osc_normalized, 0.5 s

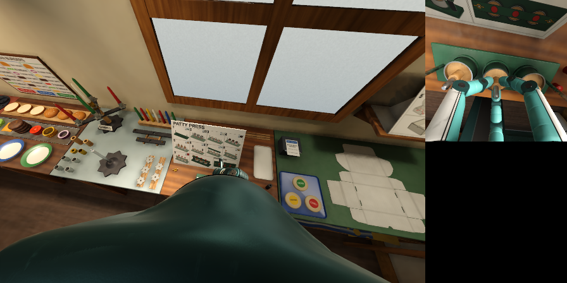R 311 3 76, 1 0 -100, -35 -94 0, 13, tips 0 -15 152, 12 7 152, -13 7 152. Base. Camera 96 11 887, 50 9 -86, 17 -99 0

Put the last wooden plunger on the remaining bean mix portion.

[0.005, 0.002, -0.024, 0.000, 0.000, 0.000, 1.00, 0.000, -0.013, 0.008, 0.020, 0.011, 0.014, -0.021, 0.013, 0.015, 0.000, 0.000, 0.000]
